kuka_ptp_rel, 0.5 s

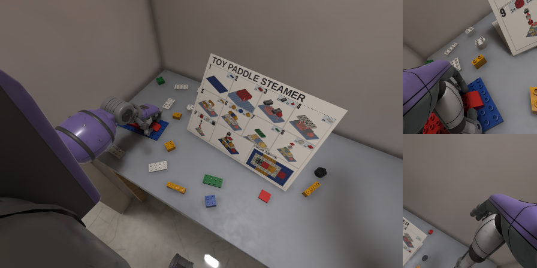R joints 131 44 -62 95 -100 107 -133, 494 -191 600, 0 0 -100, 100 0 0, 96, tips 15 -12 123, 21 106 124, 4 106 125, -13 107 122. L joints 11 40 4 91 37 -47 6, 427 427 16, 0 0 -100, -99 -12 0, 22, tips 17 -21 106, 17 -71 108, 6 -45 62, -10 -43 56. Torso joints 474. Base. Head 30 55. Camera 127 36 613, 50 29 -82, 50 -87 0

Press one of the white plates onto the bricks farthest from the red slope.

R: PTP_REL {A1 0.01, A2 -0.02, A3 -0.01, A4 -0.06, A5 -0.02, A6 -0.02, A7 -0.04}
L: PTP_REL {A1 -11.61, A2 -13.01, A3 6.94, A4 22.96, A5 -24.25, A6 -14.75, A7 22.64}
L: GRIP(24.1)
L: SET_index({index_x 0.0, index_y -1.7, index_z 0.1})
L: SET_middle({middle_x 0.0, middle_y 1.2, middle_z 11.1})
L: SET_ring({ring_x 0.0, ring_y 3.3, ring_z 8.8})
